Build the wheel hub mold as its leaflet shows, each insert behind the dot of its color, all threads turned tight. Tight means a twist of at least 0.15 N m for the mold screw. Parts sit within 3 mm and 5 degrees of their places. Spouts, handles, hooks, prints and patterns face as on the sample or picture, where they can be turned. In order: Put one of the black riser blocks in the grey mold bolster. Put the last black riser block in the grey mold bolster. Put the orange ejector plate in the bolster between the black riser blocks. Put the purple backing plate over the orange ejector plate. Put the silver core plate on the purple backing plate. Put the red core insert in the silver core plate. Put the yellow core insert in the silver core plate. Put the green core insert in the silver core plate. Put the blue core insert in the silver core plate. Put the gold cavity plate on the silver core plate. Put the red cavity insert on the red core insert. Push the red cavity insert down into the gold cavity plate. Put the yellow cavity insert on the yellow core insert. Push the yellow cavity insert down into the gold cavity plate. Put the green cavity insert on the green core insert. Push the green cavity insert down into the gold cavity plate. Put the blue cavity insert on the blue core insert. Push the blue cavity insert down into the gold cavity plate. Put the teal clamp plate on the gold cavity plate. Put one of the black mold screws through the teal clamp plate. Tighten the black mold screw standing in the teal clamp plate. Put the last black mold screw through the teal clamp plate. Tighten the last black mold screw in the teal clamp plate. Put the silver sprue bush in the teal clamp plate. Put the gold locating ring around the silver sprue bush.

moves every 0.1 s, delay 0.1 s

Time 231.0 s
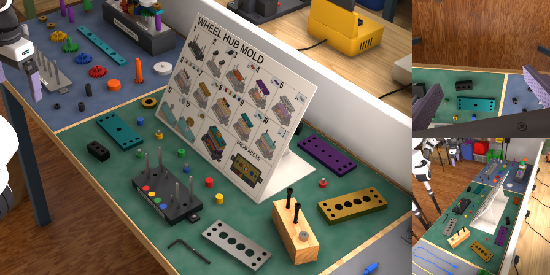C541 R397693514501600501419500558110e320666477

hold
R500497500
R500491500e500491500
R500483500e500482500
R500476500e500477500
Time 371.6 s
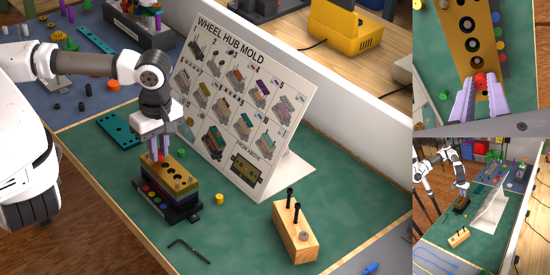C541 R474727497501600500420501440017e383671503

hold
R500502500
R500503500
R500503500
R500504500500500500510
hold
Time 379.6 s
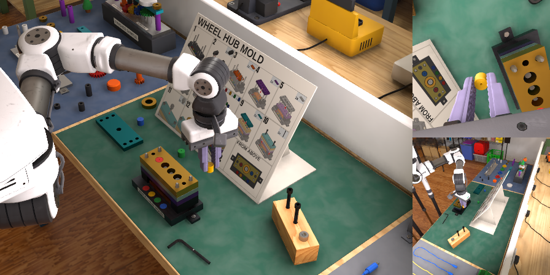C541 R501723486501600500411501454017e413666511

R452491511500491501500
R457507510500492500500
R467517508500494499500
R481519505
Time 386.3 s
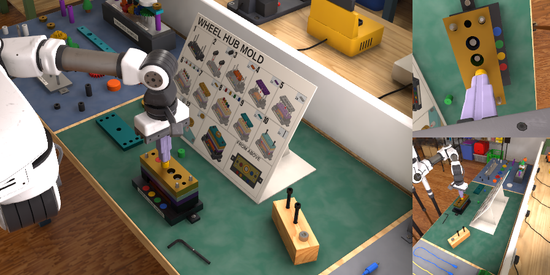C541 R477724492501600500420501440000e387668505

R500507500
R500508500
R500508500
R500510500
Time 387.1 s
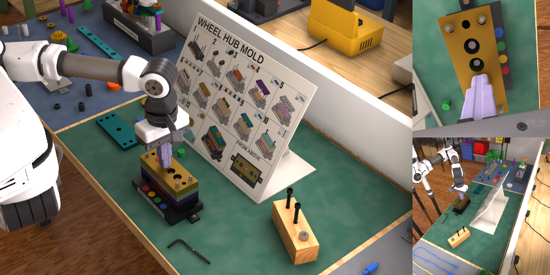C541 R477729492501600500420501440000e387670505

hold
R499499500
R499492500500500500536
R500476501500500500500
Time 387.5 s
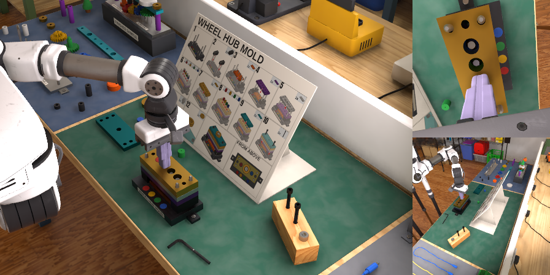C541 R477728492501600500420501440000e387670505

R501466504
R505473521
R509488538499500501500
R512502548
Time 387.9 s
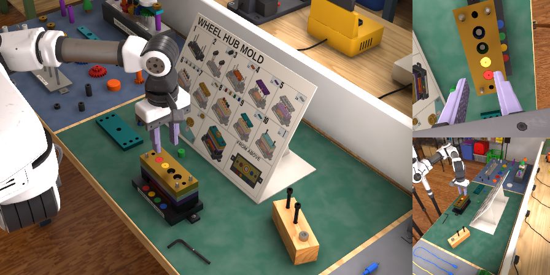C541 R478717497501600500420501440036e387665504

R512513548
R510526543
R508535537
R507539529
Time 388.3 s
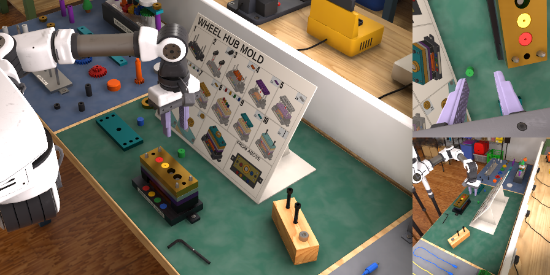C541 R483725517500600499420500440036e392669507

R505537521501500499500
R503529511
R501519504
R501509501501500499500
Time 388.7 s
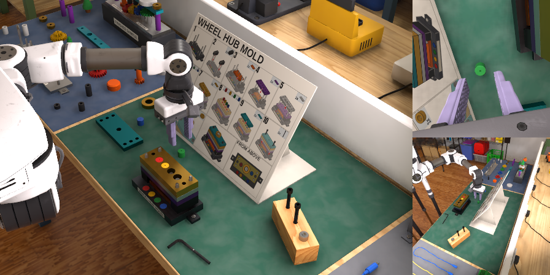C541 R485738524501600500420500440036e395677509

hold
hold
hold
R500503500
R500508500
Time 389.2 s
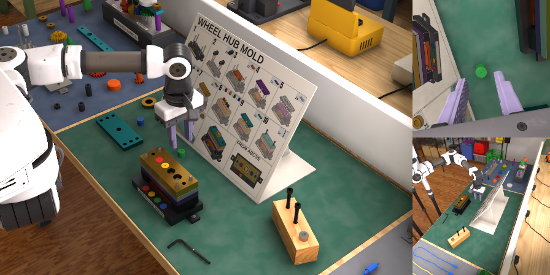C541 R485739524501600501420502440036e395678509

R500515499
R500518499
R500516500
R500511500
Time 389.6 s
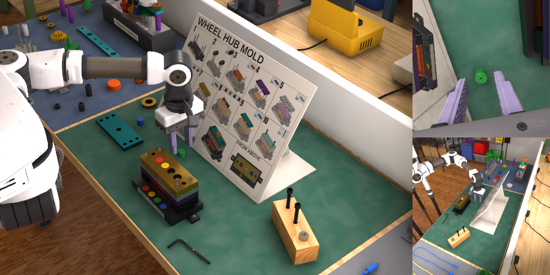C541 R485745524501600501420502440036e395680509

R500506500
hold
hold
R500500500500500500464
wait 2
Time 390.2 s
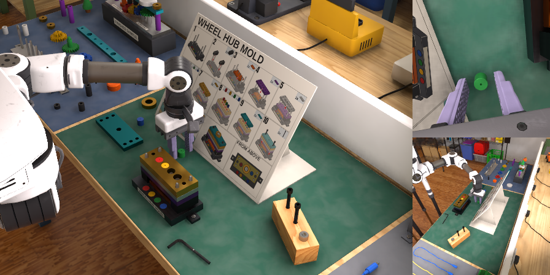C541 R485748524501600501420502440036e395682509

hold
hold
hold
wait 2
R500493500
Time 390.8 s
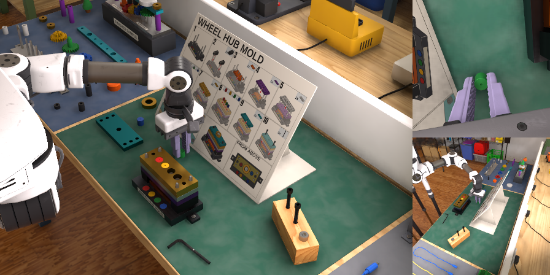C541 R485748524501600501420502440017e395682509

R500485499
R499473496
R498463490e497483498
R497457480500500501500e495480497
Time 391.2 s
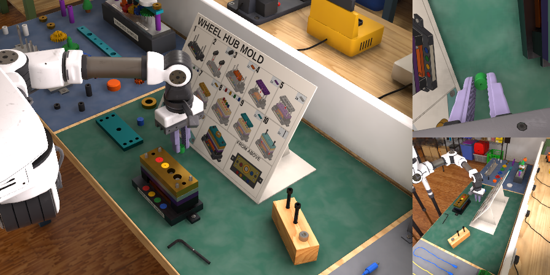C541 R485742523502600501420502440017e394679509

R496457470e495478496
R495460463e496480496
R495464460499500501500e496481496
R495474454
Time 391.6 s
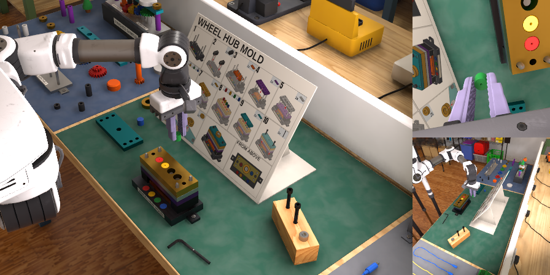C541 R483724512501600501420501440017e392670507

R495486451
R495503455
R497516464499500499500
R499520479
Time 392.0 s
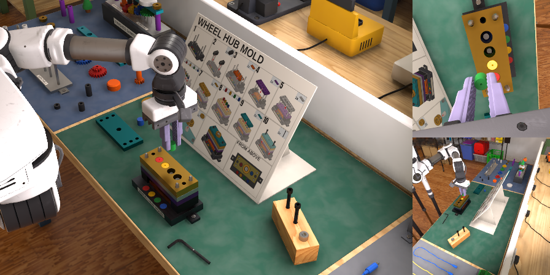C541 R481718492500600501420500440017e391665506

R500516492
R500509498
hold
hold
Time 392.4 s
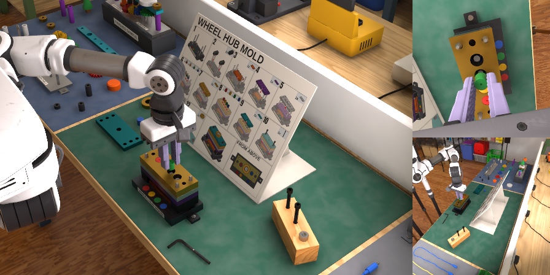C541 R481724487501600499420501440017e392668507

hold
R500504501
R500507501
R500507500
R500505500
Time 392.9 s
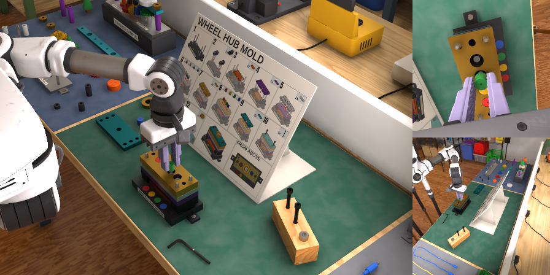C541 R481726487501600499420500440017e391669507

hold
hold
R500500500
R500498500
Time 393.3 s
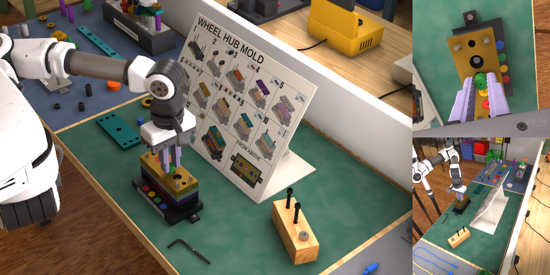C541 R481727487501600500420501440017e391669507

hold
R501498499501500500500
R501500499
R501501500
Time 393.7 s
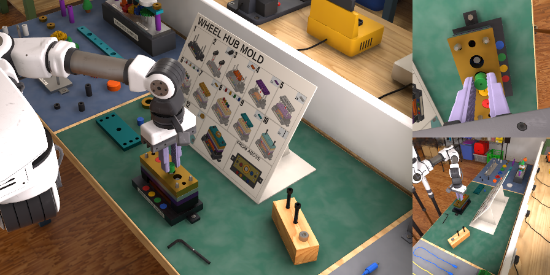C541 R481726487501600500420501440017e392668507

R500502500
R500502500
R500502500
hold
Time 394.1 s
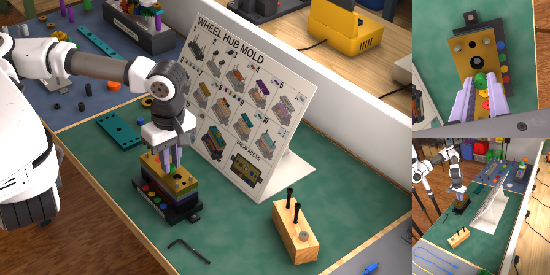C541 R481727487501600500420501440017e392669507

hold
R500502500
R500503500
R500504500
R500504500
